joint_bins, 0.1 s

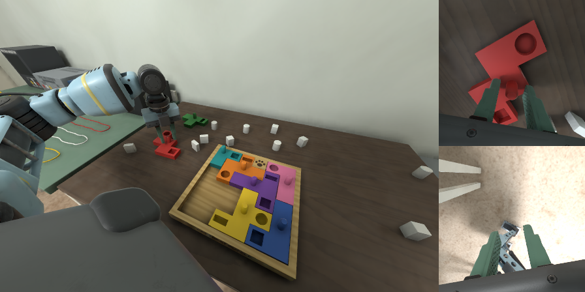R joints 122 135 -61 137 112 -105 -123, 169 -505 110, 1 1 -100, -79 -62 -1, 33. L joints 117 85 -72 109 93 -99 -87, 434 484 37, 0 0 -100, 93 -36 0, 33. Torso joints 262. Base. Head 40 40. Camera 222 55 371, 58 49 -65, 64 -77 0

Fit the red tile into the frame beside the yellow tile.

128 128 128 128 128 128 128 76 128 128 128 128 128 128 128 76 128 128 128 128 128 128
